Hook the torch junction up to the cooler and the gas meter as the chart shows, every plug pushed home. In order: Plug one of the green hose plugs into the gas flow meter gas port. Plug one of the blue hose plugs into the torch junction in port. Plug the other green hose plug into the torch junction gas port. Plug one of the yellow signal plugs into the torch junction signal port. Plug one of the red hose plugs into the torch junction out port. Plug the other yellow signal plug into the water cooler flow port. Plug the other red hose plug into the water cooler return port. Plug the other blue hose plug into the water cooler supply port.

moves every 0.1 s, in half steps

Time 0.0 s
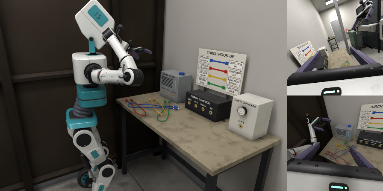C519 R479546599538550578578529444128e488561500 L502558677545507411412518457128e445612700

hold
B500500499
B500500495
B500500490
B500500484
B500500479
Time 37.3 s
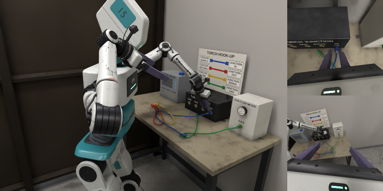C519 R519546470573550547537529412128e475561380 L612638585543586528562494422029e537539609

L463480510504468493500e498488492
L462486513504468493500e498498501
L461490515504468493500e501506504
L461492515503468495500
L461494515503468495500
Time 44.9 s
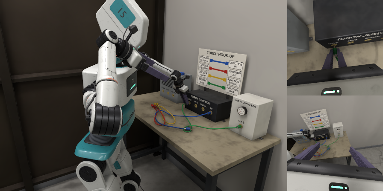C519 R518546469573549547537529412128e475561380 L587646632540589524550500413017e497561646

hold
hold
hold
L513498509501500496500
L503500503497500503500
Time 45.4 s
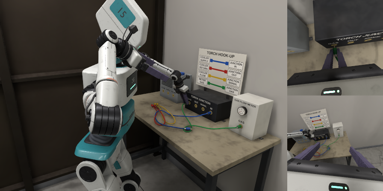C519 R518546469573549547537529412128e475561380 L587646632540589523550500414017e497561646

L493500496494500510500
L493500496496500507500
hold
L502498501
L505500503
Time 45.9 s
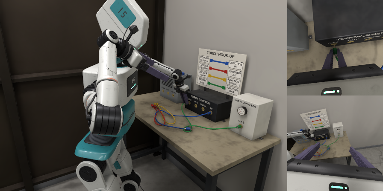C519 R519546469573550547537529412128e475561380 L587646632536591521551500414017e497562646

L507502504
L507502504
L510500506
L513498509500502500500
hold
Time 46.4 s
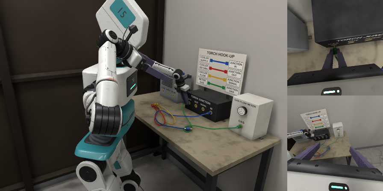C519 R518546469573549547537529412128e475561380 L587646632534592520550500414017e497566646

L515500508501500498500
hold
hold
hold
hold
hold
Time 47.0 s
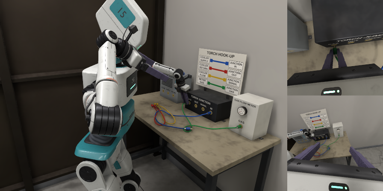C519 R518546469573549547537529412128e475561380 L587646632533592520551500414017e497568646

L512500507504502493500
L510498506507502488500
L503498503510500483500
L498496499511500478500
L495494497510502483500
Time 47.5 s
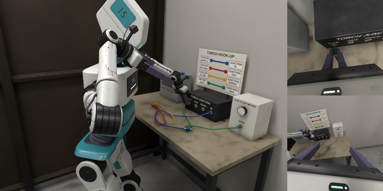C519 R519546470573550547537529412128e475561380 L587646632541588525551500414017e496558646

L493496496504502491500
L495500497501500496500
L500500500
L504500501
L505500503
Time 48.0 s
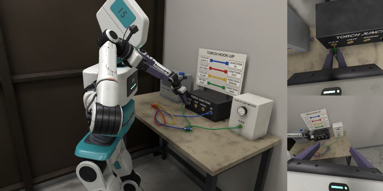C519 R519546470573550547537529412128e475561380 L587645631547584527550499414017e496556646

L505502505
L508502506
L510500506
L510500507
L510500506
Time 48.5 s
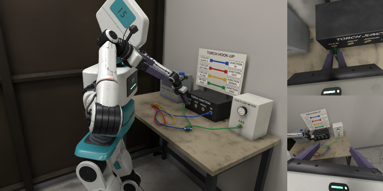C519 R518546469573550547537529412128e475561380 L588646632547584527550500414017e496558646

hold
hold
L523500514500502500500
L537500521501502502500
L537498521
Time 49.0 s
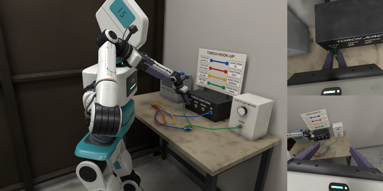C519 R518546469573549547537529412128e475561380 L590646633544586526550500414017e497562646

hold
L515498508
L500498500
L498498499
hold
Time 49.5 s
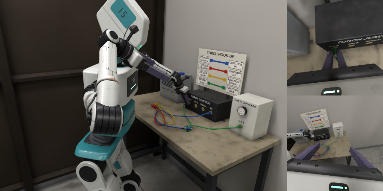C519 R519546470573550547537529412128e475561380 L590646634545585527550500413016e497560646

hold
hold
L499496498499500498512
hold
hold
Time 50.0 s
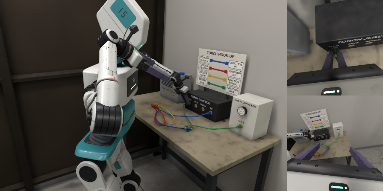C519 R519546470573550547537529412128e475561380 L590646634546585526550500414022e497560646

L499498498
L498500499
L493490496
L484474494500496500500
L475462493502484499500
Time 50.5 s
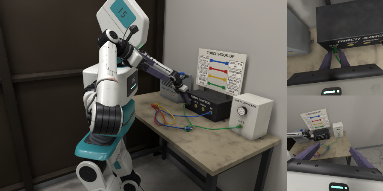C519 R519546470573550547537529412128e475561380 L588643633546585527551500414028e496556645

L467458493504472499500
L458464497504466499500
L451472503502462499500
L447480505502460499500
L444486508502460501500
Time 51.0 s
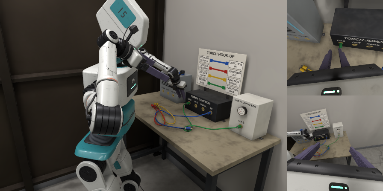C519 R519546470573550547537529412128e475561380 L577634632536583542575501434028e495552645

L442490508504462501500
L442492508504462499500
L443494510502462499500
L443494510502462499500
L440496509504460501500
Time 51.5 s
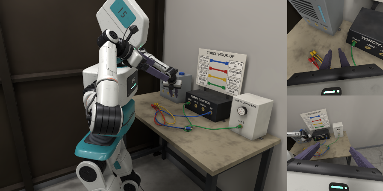C519 R519546470573550547537529412128e475561380 L561632634519582554594501465028e495552645

L441496511504460501500
L441500511502462501500
L441500511504462499500
L441504511504462499500
L444508509502462499500
